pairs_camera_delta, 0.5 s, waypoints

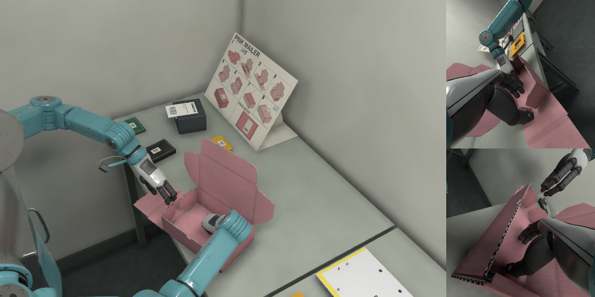R -12 265 1237, 20 59 78, -65 -52 56, 60, tips 15 9 124, 21 84 125, 4 84 125. L -185 142 1252, 16 66 73, -79 -36 50, 45, tips 15 -17 124, 22 -77 125, 4 -77 126. Base. Camera 1037, 0 -75 -66

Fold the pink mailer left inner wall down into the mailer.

R: position x=+0 y=+11 z=+9 rotation rx=-1.9 ry=+0.9 rz=-0.5 grip=+5 thumb thumb_x=+0 thumb_y=+0 thumb_z=+0 index index_x=+2 index_y=+10 index_z=+0 middle middle_x=+0 middle_y=+0 middle_z=+0 | L: position x=-80 y=+11 z=+38 rotation rx=+11.6 ry=+10.8 rz=-13.0 grip=+15 thumb thumb_x=+0 thumb_y=+8 thumb_z=+0 index index_x=+0 index_y=-7 index_z=+0 middle middle_x=+0 middle_y=-7 middle_z=+0 | base forward=+0 left=+0 turn_left=+0.0
